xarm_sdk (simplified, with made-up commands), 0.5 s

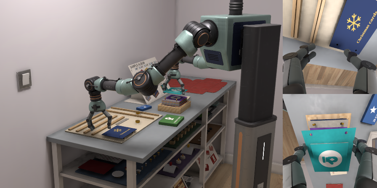R 628 -109 123, 0 0 -100, 89 46 0, 114, tips 0 -68 146, 12 63 147, -12 64 147. L 457 536 66, -9 -9 -99, -71 -69 13, 74, tips 0 46 146, 12 -45 147, -12 -45 147. Base. Camera -1149 1405 741, 79 -56 -26, -58 -82 0
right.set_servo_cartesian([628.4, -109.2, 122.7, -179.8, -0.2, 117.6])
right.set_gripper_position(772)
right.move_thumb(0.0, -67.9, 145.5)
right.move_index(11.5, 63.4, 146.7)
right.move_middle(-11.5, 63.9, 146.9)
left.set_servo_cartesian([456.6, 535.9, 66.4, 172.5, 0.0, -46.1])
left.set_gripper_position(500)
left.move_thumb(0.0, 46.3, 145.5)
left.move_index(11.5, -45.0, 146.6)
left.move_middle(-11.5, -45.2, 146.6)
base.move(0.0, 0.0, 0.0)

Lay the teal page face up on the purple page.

right.set_servo_cartesian([619.1, -94.1, 109.7, -178.9, 2.2, 115.9])
right.set_gripper_position(674)
right.move_thumb(0.0, -55.3, 148.3)
right.move_index(11.5, 52.8, 148.6)
right.move_middle(-11.5, 54.4, 148.7)
left.set_servo_cartesian([456.4, 535.9, 66.2, 172.5, 0.0, -46.1])
left.set_gripper_position(499)
left.move_thumb(0.0, 46.2, 145.6)
left.move_index(11.5, -45.1, 146.7)
left.move_middle(-11.5, -44.8, 146.8)
base.move(0.1, 0.0, 0.0)
